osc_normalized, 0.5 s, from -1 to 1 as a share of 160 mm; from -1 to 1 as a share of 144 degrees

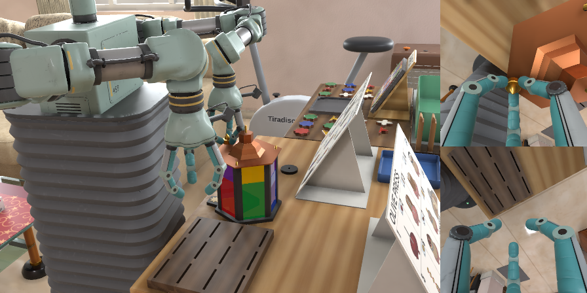R 416 -381 1020, 0 0 -100, 39 -92 0, 44, tips 0 -30 147, 26 15 147, -26 15 147. L 381 19 945, 0 0 -100, 88 -47 0, 19, tips 0 17 145, 15 -10 145, -15 -9 145. Base. Camera 664 -1075 1412, -25 88 -40, 97 24 -6

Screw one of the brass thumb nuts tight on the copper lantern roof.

[0.000, 0.000, 0.000, 0.000, 0.000, 0.000, 0.37, 0.000, 0.000, 0.000, 0.000, 0.000, 0.000, 0.000, 0.000, 0.000, 0.001, 0.003, -0.001, 0.001, 0.002, -0.446, 0.94, 0.000, 0.014, 0.008, 0.020, -0.005, 0.011, -0.019, -0.013, 0.008, 0.000, 0.000, 0.000]
